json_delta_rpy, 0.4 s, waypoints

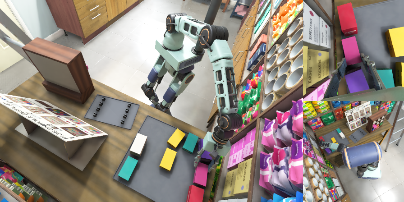R 320 692 886, 29 24 -93, 64 -77 0, 52. Base. Camera 669 684 1656, -35 -46 -82, -85 52 7

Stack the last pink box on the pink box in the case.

{"arm": {"position": {"x": 5.9, "y": -11.3, "z": 58.0}, "rotation": {"roll": 0.1, "pitch": 0.0, "yaw": -0.5}, "grip": 0.36}, "base": {"forward": 0.0, "left": -0.1, "turn_left": 0.0}}
